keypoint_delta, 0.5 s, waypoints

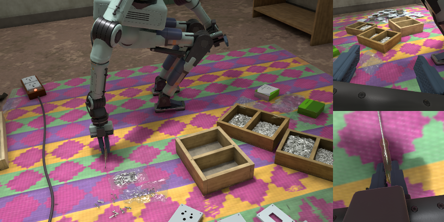R -331 807 1012, 4 97 -26, -99 0 -16, 12. L 239 593 1598, 2 14 -99, -96 26 2, 94. Camera 829, -4 53 85, 100 8 0

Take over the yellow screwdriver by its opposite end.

R570404428495499496522497490 L500500500
